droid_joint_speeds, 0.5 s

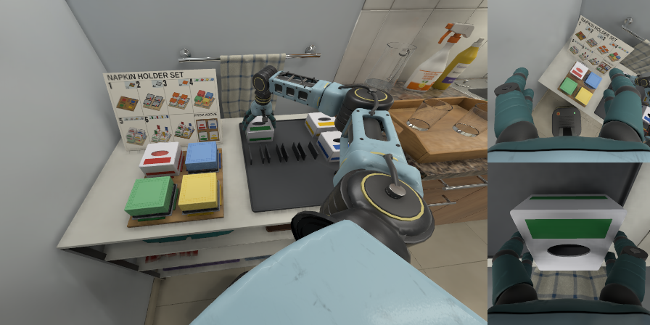R joints 90 72 -93 78 82 -78 -47, 529 -512 61, 18 -13 -98, 57 82 0, 112, tips 19 -68 129, 19 68 129, -19 66 130, -19 -66 130. L joints 164 -5 -122 32 -41 101 -56, 445 30 610, 64 -7 -77, -4 -100 6, 112, tips 19 66 131, 19 -66 131, -19 -66 131, -19 66 131. Torso joints 606. Base. Head -41 49. Camera 111 -54 503, 49 -43 -75, -66 -75 0

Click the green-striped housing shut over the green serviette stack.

[0.18, 0.10, 0.15, 0.53, -0.02, -0.39, 0.38, 0.07, 0.000, 0.010, 0.003, 0.000, -0.014, 0.004, 0.000, -0.016, 0.006, 0.000, 0.017, 0.005, 0.00, 0.01, 0.00, 0.01, 0.00, 0.00, 0.00, 0.00, 0.000, 0.000, 0.000, 0.000, 0.000, 0.000, 0.000, 0.000, 0.000, 0.000, 0.000, 0.000, 0.000, 0.000, 0.000, 0.000, 0.00, 0.00]
